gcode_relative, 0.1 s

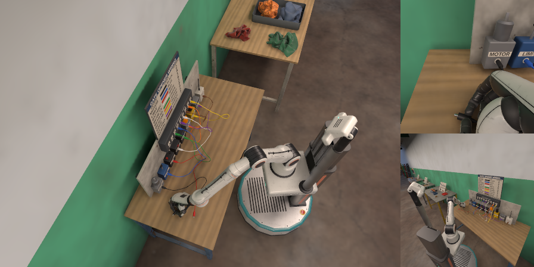R 797 254 -1, 28 39 -88, 67 -73 -12, 0, tips 25 51 154, 26 79 156, 9 62 95, -14 58 85, -30 58 76. Base. Camera 560 721 1819, 2 -50 -87, -100 5 -5

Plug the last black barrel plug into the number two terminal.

G91 G1 X0.9 Y1.7 Z3.6 A-0.1 B-0.6 C0.0 S0.0
M100 (thumb) 0.2 4.4 -1.5
M100 (index) 0.8 -4.1 -2.0
M100 (middle) 0.0 0.2 -2.3
M100 (ring) -0.9 0.7 -2.3
M100 (little) -0.4 0.8 -1.8
